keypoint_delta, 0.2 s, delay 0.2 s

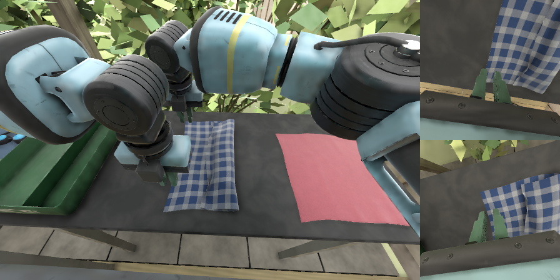R -73 310 362, 1 98 18, 100 0 -5, 14. L -90 309 157, 0 100 0, 100 0 -6, 14. Base. Head 3 49. Camera 1217, 0 75 66, 100 0 0

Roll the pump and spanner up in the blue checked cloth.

R501528500488500500512500499 L503527500513500499489500500 B500500500 E500500
